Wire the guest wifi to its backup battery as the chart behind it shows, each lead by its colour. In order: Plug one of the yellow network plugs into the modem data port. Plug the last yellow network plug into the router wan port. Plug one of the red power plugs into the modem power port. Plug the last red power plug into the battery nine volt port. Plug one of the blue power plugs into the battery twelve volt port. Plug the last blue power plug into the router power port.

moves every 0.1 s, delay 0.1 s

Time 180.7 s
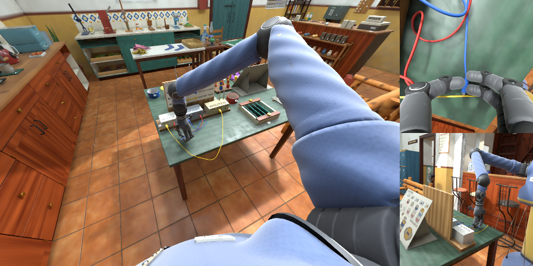C546 R472666402502600498571497430001t500486658i515509659m485510660e561522383

R512492495501509499500
R525487493502516498500
R536483492502522496500t500515491i500488493
R541484499502526496500e530492494
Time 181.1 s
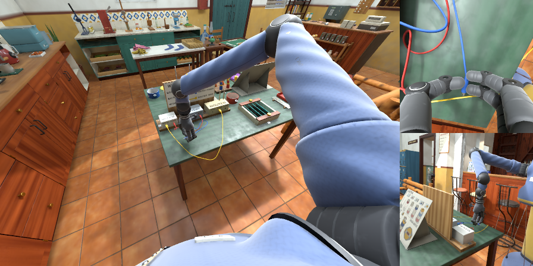C546 R483662400504600500553498415001t500486658i515509659m485510660e571520382

R541487507503527496500t500517489i500486492m500485491
R542490515503528496500t500518488i500484491m500483490
R544493520503528496500t500519488
R542494523504528496500i500484490
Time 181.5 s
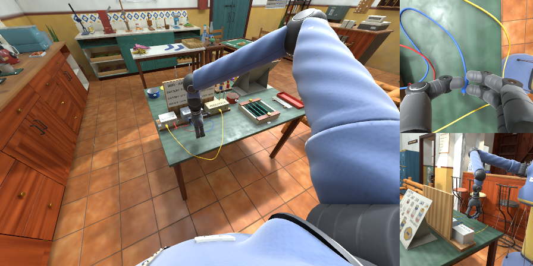C546 R502657406509600501514500401001t500486658i515509660m485510660e585518379

R539494525505527496500t500520487m500482490e520500495
R536494530505528496500e515500496
R534495535506528496500e511505498
R532496537507528496500e509507499
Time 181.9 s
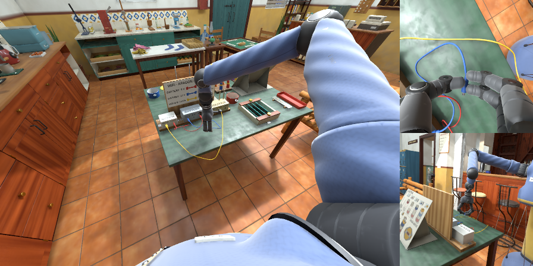C546 R518655419515599503471507405001t500486658i515509660m485510660e592519377

R530496538507527497500e505507500
R525497540507527497500e497509503
R519499542508528497500e489511506
R509502544508527497500e479514509
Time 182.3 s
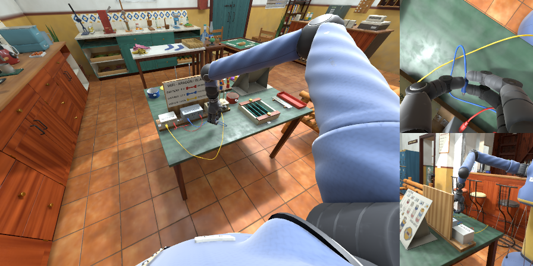C546 R530655437520598505435517426001t500486658i515509660m485510660e592522377

R502505544508524498500e473518511
R496508539507519498500e472519510
R495511531505513499500e473518509
R494510519503506499500e480514506
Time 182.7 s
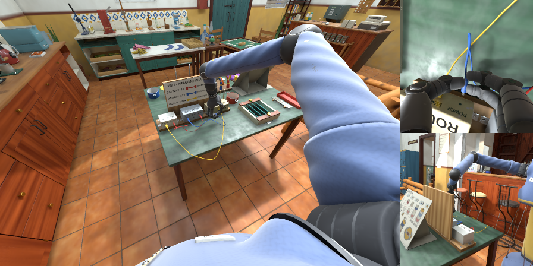C546 R531658454524597506416524451001t500486658i515509660m485510660e582528381

R495507509
Rt500519488i500484491m500483490
R498500499t500516491i500487493m500486492
Rt500515491i500488493
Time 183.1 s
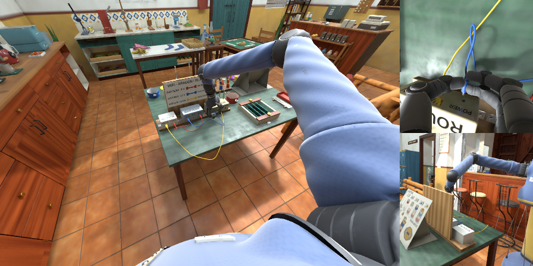C546 R530661457525597507416525452001t500486659i515509660m485510661e579530382

R499499499501500500500i500487493
hold
hold
hold
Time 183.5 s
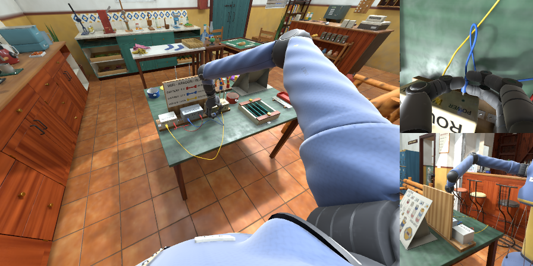C546 R530661457525597508416525452001t500486659i515509661m485510661e579530382

R498498500501498500500
R497498502501497500500
R496499503501497500500
R496499503
